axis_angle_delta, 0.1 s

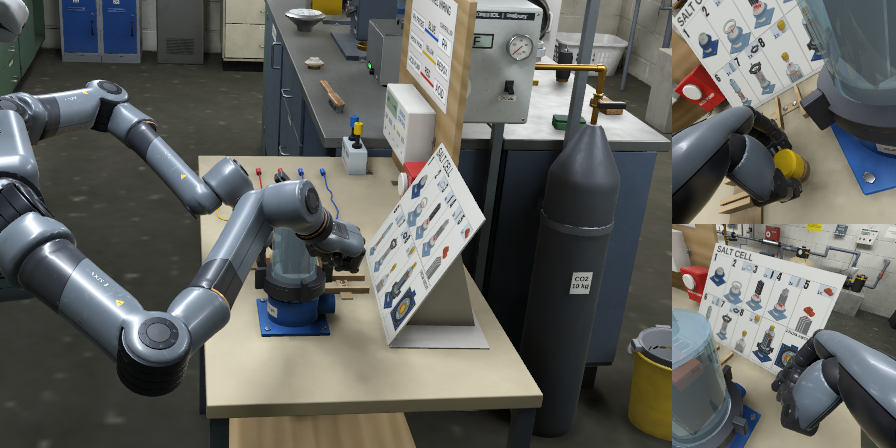R 617 -147 1018, 5 46 -89, 99 -10 0, 0, tips 24 44 81, 24 47 124, 6 44 75, -13 40 66. L 602 107 894, 0 0 -100, -100 1 0, 35, tips 17 -20 124, 26 -72 125, 6 -71 125, -13 -40 67. Camera 24 -1535 1744, 36 84 -39, 93 -37 6

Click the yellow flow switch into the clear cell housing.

right position: 0.0 0.0 0.0; thumb: 0.0 0.0 0.0; index: 0.0 -0.1 0.0; middle: 0.0 0.0 0.0; ring: 0.0 0.0 0.0
left position: 0.0 0.0 0.0; gripper: 3.2; thumb: 0.0 -0.4 0.0; index: 0.0 -0.1 0.0; middle: 0.0 -0.1 0.1; ring: 0.0 0.0 0.0
